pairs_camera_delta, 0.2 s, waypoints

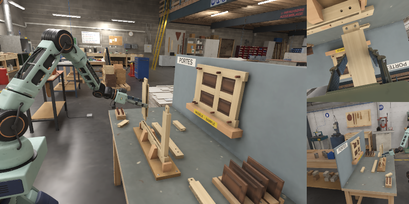R -67 9 1111, 88 27 39, -31 -30 90, 74. Base. Camera 564, 4 -95 -30

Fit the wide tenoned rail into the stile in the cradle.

position x=+0 y=+19 z=+5 rotation rx=+0.0 ry=+0.1 rz=-0.4 grip=-10 | base forward=+0 left=+0 turn_left=+0.0
